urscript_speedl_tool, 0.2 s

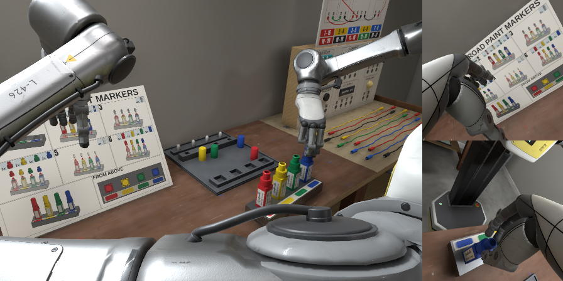R 283 397 774, -2 100 0, -9 0 -100, 23, tips 15 31 134, 26 70 135, 6 71 135, -11 43 70. L -250 256 559, 0 100 0, 61 0 -79, 104, tips 9 10 133, 25 -112 135, 7 -113 135, -11 -113 131. Base. Camera 530, 1 44 90, 100 -3 0

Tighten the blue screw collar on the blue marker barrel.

speedl(in_tool([0.002, 0.004, -0.001, -0.02, -0.02, -2.10]), a=5) # right
rq_move(196) # right
set_thumb([0.000, 0.000, 0.000]) # right
set_index([0.000, 0.000, 0.000]) # right
set_middle([0.000, 0.000, 0.000]) # right
set_ring([0.000, 0.000, 0.000]) # right
speedl(in_tool([0.000, 0.000, 0.000, 0.00, 0.00, 0.00]), a=5) # left
rq_move(0) # left
set_thumb([0.000, 0.000, 0.000]) # left
set_index([0.000, 0.000, 0.000]) # left
set_middle([0.000, 0.000, 0.000]) # left
set_ring([0.000, 0.000, 0.000]) # left
set_base([0.000, 0.000, 0.00])
